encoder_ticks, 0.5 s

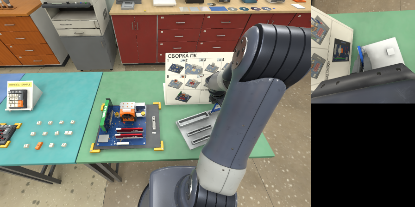R joints 14 33 101 -43 36 88, 480 -199 93, 17 -46 -87, -94 -35 0, 6. Torso joints 510. Base. Head 0 52. Camera 17 153 688, 62 0 -79, 0 -100 0
2212,2427,3200,1558,2455,3055,6,510,0,0,2048,2047,2639

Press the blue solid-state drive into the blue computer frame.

2189,2339,3223,1679,2475,2894,0,510,0,0,2048,2046,2639
